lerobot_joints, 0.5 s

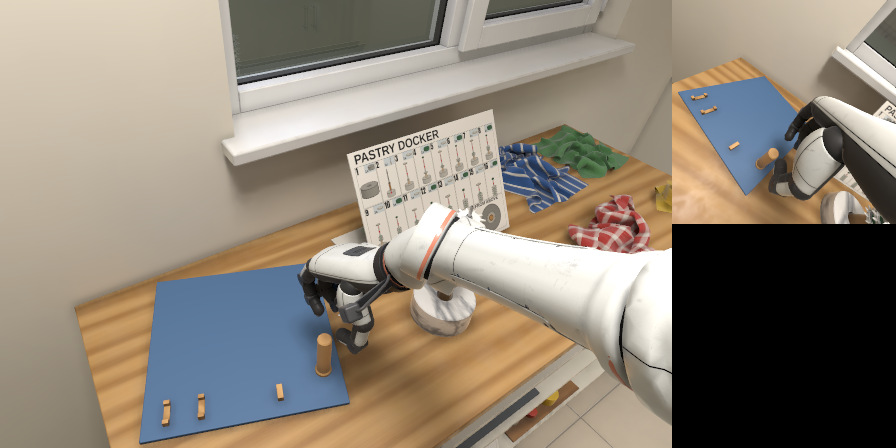R joints 7 0 125 34 34 -65, 569 35 136, -3 9 -100, 95 31 0, 23, tips 24 35 155, 24 98 156, 9 62 106, -14 57 94, -30 56 85. Torso joints 453. Base. Camera 165 193 725, 71 -28 -65, -33 -94 4
{"j1.pos": 7.3, "j2.pos": 0.3, "j3.pos": 124.5, "j4.pos": 33.6, "j5.pos": 33.9, "j6.pos": -65.2, "grip.pos": 17, "thumb_x.pos": 23.5, "thumb_y.pos": 35.2, "thumb_z.pos": 154.5, "index_x.pos": 23.9, "index_y.pos": 97.7, "index_z.pos": 156.0, "middle_x.pos": 8.8, "middle_y.pos": 61.8, "middle_z.pos": 105.7, "ring_x.pos": -14.3, "ring_y.pos": 57.3, "ring_z.pos": 94.1, "little_x.pos": -30.4, "little_y.pos": 55.9, "little_z.pos": 84.7, "t1.pos": 453.2, "forward.pos": 0.0, "left.pos": 0.0, "turn_left.pos": 0.0}

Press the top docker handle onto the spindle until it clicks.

{"j1.pos": 6.5, "j2.pos": 0.5, "j3.pos": 125.6, "j4.pos": 35.8, "j5.pos": 32.4, "j6.pos": -66.1, "grip.pos": 17, "thumb_x.pos": 24.0, "thumb_y.pos": 35.0, "thumb_z.pos": 154.7, "index_x.pos": 23.8, "index_y.pos": 97.7, "index_z.pos": 156.0, "middle_x.pos": 8.8, "middle_y.pos": 61.9, "middle_z.pos": 106.4, "ring_x.pos": -14.3, "ring_y.pos": 57.3, "ring_z.pos": 94.6, "little_x.pos": -30.1, "little_y.pos": 56.0, "little_z.pos": 84.7, "t1.pos": 453.3, "forward.pos": -0.1, "left.pos": -0.2, "turn_left.pos": 0.0}
